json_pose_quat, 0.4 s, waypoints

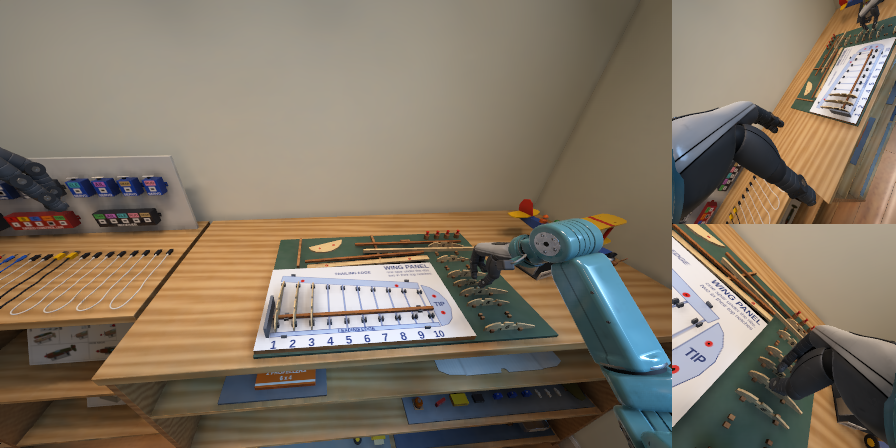R 450 -506 71, 0 1 -100, 97 -26 0, 4, tips 15 33 124, 16 61 125, 7 43 74. L 478 257 368, 0 0 -100, -76 65 0, 96, tips 15 12 123, 21 -106 124, 4 -106 125. Base. Head -19 32. Camera 176 -29 488, 81 -27 -52, -32 -95 0
{"right": {"position": [0.450, -0.506, 0.071], "rotation": [0.003, -0.793, -0.610, -0.003], "gripper": 0.004, "thumb": [0.015, 0.033, 0.124], "index": [0.016, 0.061, 0.125], "middle": [0.007, 0.043, 0.074]}, "left": {"position": [0.478, 0.257, 0.368], "rotation": [0.000, 0.420, -0.907, 0.000], "gripper": 0.096, "thumb": [0.015, 0.012, 0.123], "index": [0.021, -0.106, 0.124], "middle": [0.004, -0.106, 0.125]}, "base": [0.000, 0.000, 0.000], "head": [-0.328, 0.551]}

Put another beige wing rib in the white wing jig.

{"right": {"position": [0.446, -0.525, 0.037], "rotation": [0.001, -0.813, -0.582, 0.001], "thumb": [0.015, 0.032, 0.124], "middle": [0.006, 0.043, 0.074]}, "head": [-0.326, 0.551]}
